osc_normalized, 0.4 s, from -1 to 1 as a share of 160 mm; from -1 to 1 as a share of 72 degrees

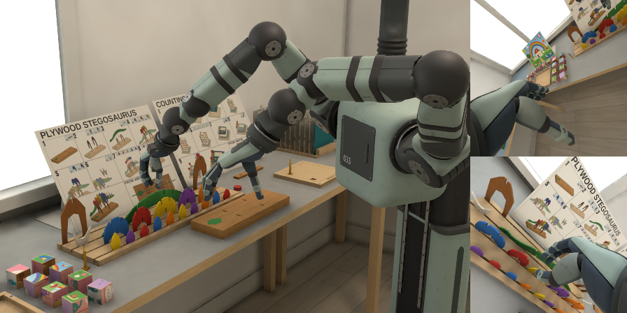R 539 -326 142, -3 4 -100, 44 -90 -5, 20, tips 12 23 104, 20 56 106, 5 56 105, -9 34 55. L 483 132 265, 1 0 -100, -91 41 -1, 81, tips 13 10 103, 18 -89 104, 3 -89 105, -11 -90 102. Base. Camera 883 1200 694, -34 -89 -30, -94 35 0

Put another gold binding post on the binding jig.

[0.000, 0.007, 0.002, 0.000, 0.000, 0.000, 0.49, 0.000, 0.000, 0.000, 0.000, 0.000, 0.000, 0.000, 0.000, 0.000, 0.000, 0.000, 0.000, 0.000, 0.008, -0.001, 0.000, 0.000, 0.000, -1.00, 0.000, 0.000, 0.000, 0.000, 0.000, 0.000, 0.000, 0.000, 0.000, 0.000, 0.000, 0.000, 0.307, 0.185, 0.123]
